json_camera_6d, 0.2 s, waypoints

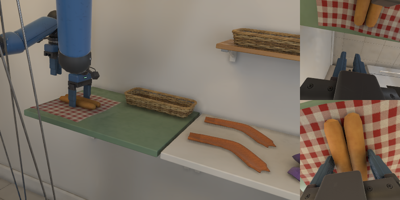R -294 6 1321, -9 95 31, 45 -24 86, 82. L -411 -123 1382, -10 95 31, -45 24 -86, 20. Base. Camera 1234, 10 -95 -31
{"right": {"position": [-0.294, 0.006, 1.321], "rotation": [-0.887, -0.223, 0.405, 0.453, -0.238, 0.859], "gripper": 0.082}, "left": {"position": [-0.411, -0.123, 1.382], "rotation": [0.888, 0.221, -0.402, -0.449, 0.236, -0.862], "gripper": 0.020}, "base": [0.000, 0.000, 0.000]}

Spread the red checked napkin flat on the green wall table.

{"right": {"position": [-0.293, -0.002, 1.319], "rotation": [-0.885, -0.224, 0.407, 0.455, -0.239, 0.858], "gripper": 0.082}, "left": {"position": [-0.411, -0.123, 1.382], "rotation": [0.889, 0.221, -0.402, -0.449, 0.236, -0.862], "gripper": 0.020}, "base": [0.000, 0.000, 0.000]}
